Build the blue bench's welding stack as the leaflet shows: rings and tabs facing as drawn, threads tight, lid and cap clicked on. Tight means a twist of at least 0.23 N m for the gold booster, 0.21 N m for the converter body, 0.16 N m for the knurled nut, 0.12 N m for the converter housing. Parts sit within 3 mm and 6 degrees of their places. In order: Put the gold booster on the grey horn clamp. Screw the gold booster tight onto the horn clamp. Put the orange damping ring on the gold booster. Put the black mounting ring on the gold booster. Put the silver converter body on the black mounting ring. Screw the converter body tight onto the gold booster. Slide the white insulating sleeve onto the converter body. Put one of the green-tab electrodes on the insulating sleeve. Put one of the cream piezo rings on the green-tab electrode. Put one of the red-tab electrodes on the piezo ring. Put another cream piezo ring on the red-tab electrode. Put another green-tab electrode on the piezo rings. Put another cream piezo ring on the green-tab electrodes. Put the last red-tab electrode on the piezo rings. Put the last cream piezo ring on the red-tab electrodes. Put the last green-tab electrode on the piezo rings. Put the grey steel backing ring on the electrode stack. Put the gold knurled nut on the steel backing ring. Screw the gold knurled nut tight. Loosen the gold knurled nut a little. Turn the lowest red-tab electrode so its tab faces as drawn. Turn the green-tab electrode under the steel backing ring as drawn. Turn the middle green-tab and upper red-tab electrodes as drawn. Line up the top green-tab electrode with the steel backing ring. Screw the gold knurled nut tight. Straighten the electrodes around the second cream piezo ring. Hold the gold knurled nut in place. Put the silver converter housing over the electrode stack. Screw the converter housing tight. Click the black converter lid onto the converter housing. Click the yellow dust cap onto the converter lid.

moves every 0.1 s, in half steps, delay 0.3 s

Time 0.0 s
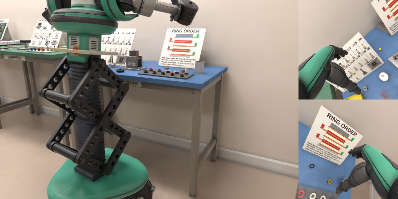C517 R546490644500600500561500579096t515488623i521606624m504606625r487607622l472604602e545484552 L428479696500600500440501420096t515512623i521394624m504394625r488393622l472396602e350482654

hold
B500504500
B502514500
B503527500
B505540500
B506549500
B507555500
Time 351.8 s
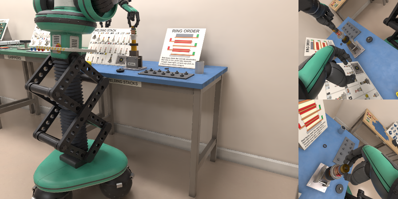C517 R477498668500600501586500449021t509527624i525564625m506562625r491541558l478540552e489433605 L422498706500600500420500561036t515479624i524427626m506428625r490460566l479461560e334480693

Rt503499500r500500504
Rl500500502
Rt501501500r500500502
R500500500500490500500r500500502l501500502
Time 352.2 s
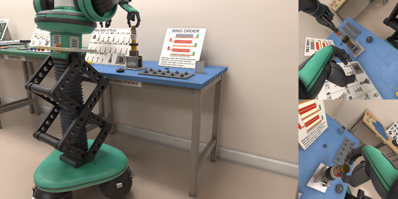C517 R477498668500600501586500449035t514521624i524571625m506571625r490541561l478539555e489433606 L422498706500600500420500561036t515479624i524427626m506428625r490460566l479461560e334480693

R500500500500452500500r500500502
R500500500500414500500t501503500i500497500m500496500r500499503l501500503e531482454
R500498500500394500500t501504500i500495500m500495500l500500502
R499498498500400500500t500504500m500495500r500500501
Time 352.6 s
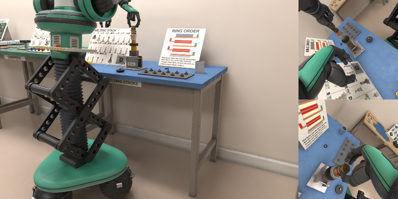C517 R477498668500600501592500461035t514522624i524572625m506571625r490541564l479539558e490432604 L422498706500600500420500561036t515479624i524427626m506428625r490460566l479461560e334480693

R499498498500438500500t500504500i500495500m500495500e529496458
R500500500i500495500m500495500
Rt500503500i500495500m500495500
R498500501500500500500t500498500i500495500m500495500
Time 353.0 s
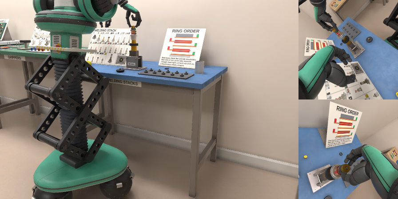C517 R477498668500600500597500523024t515526624i524566625m506565625r490540566l479539559e498430593 L422498706500600500420500561036t515479624i524427626m506428625r490460566l479461560e334480693

R500500500t501502499i500499499m500498499
Rt501508499i499498499m500497498r500500498l500500499
Rt501513497i499496498m500496497r500500497l501500497
Rr500500497
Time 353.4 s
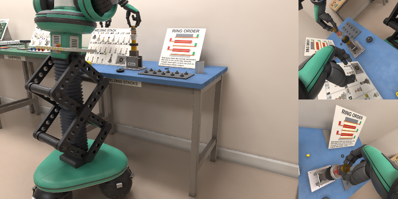C517 R477498668500600500597500525021t515526624i524563626m506562626r490540566l479539560e498430592 L422498706500600500420500561036t515479624i524427626m506428625r490460566l479461560e334480693

R500500500500512500500t502514496i499493498m500494497r500500497l501501497
R500500500500550500500t503522493i498489497m500489496r500500497
R500498500500584500500t503524492i498487496m500488495r500500497l500500498e459504556
R500498500500588500500t504526491i498487496m499487495r500500497l500500498
